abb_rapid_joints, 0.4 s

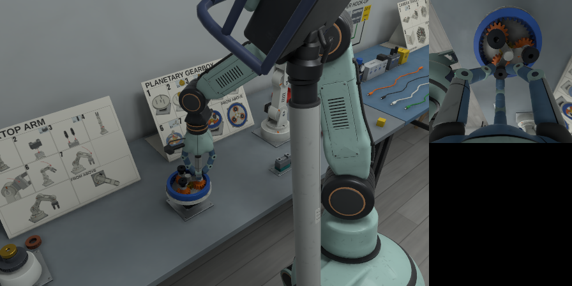R joints -31 3 117 -7 51 70, 324 196 909, 0 1 -100, 81 -58 -1, 20, tips 0 -18 147, 15 10 147, -16 9 146. Torso joints 147. Base. Camera -353 646 1586, 65 -49 -58, -61 -79 -1
MoveAbsJ [-31.1,2.6,116.9,-7.0,50.5,70.5], vmax, fine, tool0;
g_MoveTo 20.1;
Set_thumb [0.0,-17.7,146.6];
Set_index [15.3,9.9,146.5];
Set_middle [-15.9,8.8,146.3];
Set_torso [147.3];
Set_base [0.0,0.0,0.0];

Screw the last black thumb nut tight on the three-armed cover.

MoveAbsJ [-31.1,2.3,117.0,-7.0,50.5,121.5], vmax, fine, tool0;
g_MoveTo 5.6;
Set_thumb [0.0,-7.9,142.0];
Set_index [3.2,2.6,140.2];
Set_middle [-4.5,0.3,140.2];
Set_base [0.1,-0.2,0.0];
